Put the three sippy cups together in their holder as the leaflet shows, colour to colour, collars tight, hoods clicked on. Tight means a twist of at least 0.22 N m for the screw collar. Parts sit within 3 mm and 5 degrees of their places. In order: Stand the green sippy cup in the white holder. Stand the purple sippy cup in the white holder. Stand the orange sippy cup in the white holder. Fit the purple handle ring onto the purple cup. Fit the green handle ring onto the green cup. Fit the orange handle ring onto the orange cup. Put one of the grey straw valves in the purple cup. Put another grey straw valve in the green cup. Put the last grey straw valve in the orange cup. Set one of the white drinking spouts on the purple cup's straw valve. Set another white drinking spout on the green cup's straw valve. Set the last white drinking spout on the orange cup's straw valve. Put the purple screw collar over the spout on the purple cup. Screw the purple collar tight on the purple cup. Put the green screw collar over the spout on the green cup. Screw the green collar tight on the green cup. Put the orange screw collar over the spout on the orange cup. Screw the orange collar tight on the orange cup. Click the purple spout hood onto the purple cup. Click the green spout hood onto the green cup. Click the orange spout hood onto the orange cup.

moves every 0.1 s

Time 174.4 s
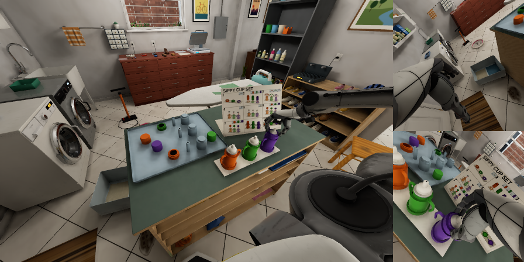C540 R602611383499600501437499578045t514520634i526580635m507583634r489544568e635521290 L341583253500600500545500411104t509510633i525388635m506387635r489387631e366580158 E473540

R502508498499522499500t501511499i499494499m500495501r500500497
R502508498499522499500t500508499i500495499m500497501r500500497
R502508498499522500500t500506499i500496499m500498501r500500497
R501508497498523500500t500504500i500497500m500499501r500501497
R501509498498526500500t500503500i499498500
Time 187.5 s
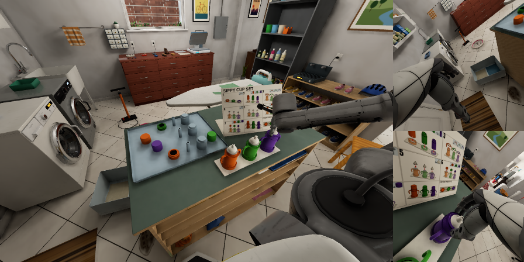C540 R602611383504600502573496568045t514521635i526581635m506582637r489543571e633525302 L341583253500600500545500411104t509510633i525388635m506387635r489387631e366580158 E473540

R502506496497482504500t500502500m498500503
R502506496497478503500t500502499i500500501m499501502e508499479
R502507497498480503500i500501501m500501501
R501507498499489503500m500501500
Rt500498500
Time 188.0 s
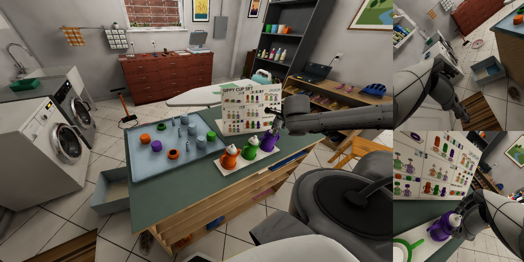C540 R602611382502600502551497586043t514523634i526582636m504581638r489543571e635524293 L341583253500600500545500411104t509510633i525388635m506387635r489387631e365580158 E473540

R499506500498499502500m501501500
Rm501501500
R500503499t499495500i500503500m501505500
R499501499t499494500i499505500m502508500
R499499499m502509500
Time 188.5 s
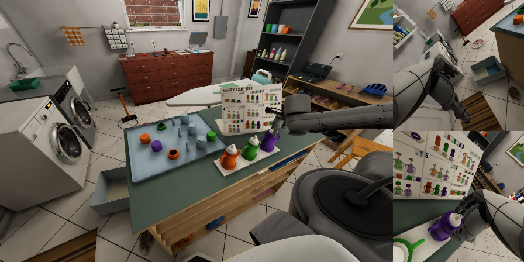C540 R602611382501600501551499586051t513518634i526585636m505584636r489543571e635524292 L341583253500600500545500411104t509510633i525388635m506387635r489387631e365580158 E473540

R500497499i499503500m502508500
Ri500501500m502503500
Ri501499500m501498500
Rm500496500
hold
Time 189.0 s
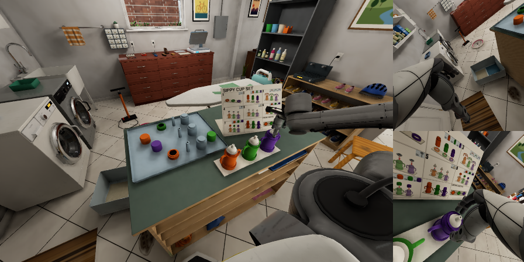C540 R602611381500600500550500586056t513515634i526587636m507588636r489543571e635524291 L341583253500600500545500411104t509510633i525388635m506387635r489387631e365580157 E473540

R498497500t500497500i500503500m499501499
R493489501500498500500t499494499i500506499m500506499
R484483504500496500500t499491500i500509500m500509500
R467484509500493500500t499491500i500509500m500509500
R452491513500489500500m500506500
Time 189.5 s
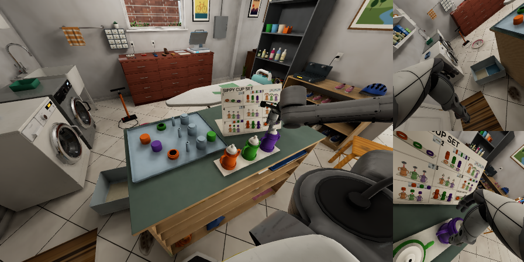C540 R591605385500600500543500590075t511505634i526597636m507597636r489543571e634524295 L341583253500600500545500411104t509510633i525388635m506387635r489387631e365580158 E473540

R443499516500487500500
R441503517500486500500
R440504517500486500500
R440503516501486501500
R440503516501486501500
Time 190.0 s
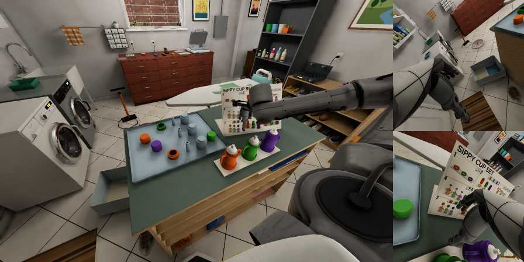C540 R558606394500600500518500598079t511504634i526598636m507598635r489543571e624526316 L341583253500600499545500411104t509510633i525388635m506387635r489387631e365580157 E473540

R441504516500486501500e469504541
R441504517500486501500
R441503517501486501500
R440504516501486500500
R441503516501486500500
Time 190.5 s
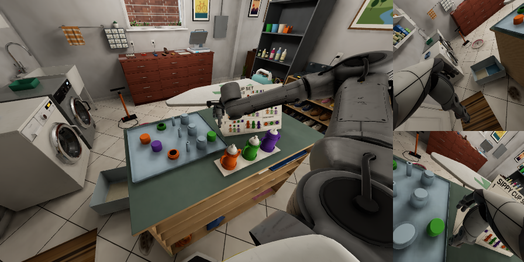C540 R526609403501600500492500600079t511504634i526598636m507599635r489543571e606529337 L341583253500600499545500411104t509510633i525388635m506387635r489387631e366580157 E473540

R441503517501486501500e457504531
R441504517500486501500e457505528
R441504517500486501500e455508526
R441504517501486501500e454509523
R442503517501487501500e452508520
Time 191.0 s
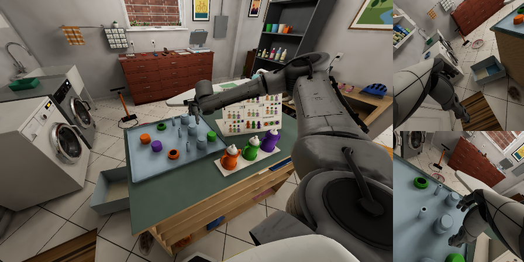C540 R493611413501600499466501594079t511504634i526598636m507599635r489543571e582532352 L341583252500600499545500411104t509510633i525388635m506387635r489387631e366580157 E473540

R441503517501487501500e449510518
R441503517501486501500e448511515
R441503517501486501500e445512512
R442504518501486501500e443512508
R442506518501486502500e440515505
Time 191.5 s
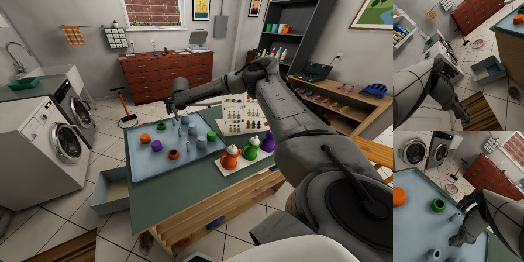C540 R460614422501600499443502582079t511504634i526598636m507599635r489543571e553537359 L341583252500600499545500411104t509510633i525388635m506387635r489387631e366580157 E473540

R443511517501487502500
R449519515502489501500
R464530512502492501500
R479533508502495501500
R493526504
